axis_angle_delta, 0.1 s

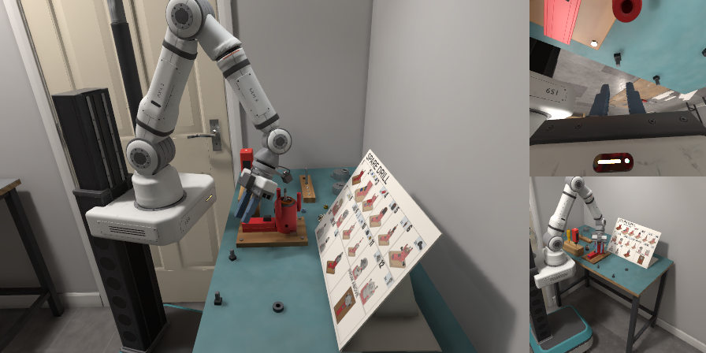R 372 -81 122, -35 -43 -83, 78 -62 -1, 26. Camera 667 -790 564, -28 88 -39, 96 28 -5

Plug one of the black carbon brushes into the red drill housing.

position: -1.4 -1.6 -4.7; rotation: -0.57 0.35 0.75 7.4
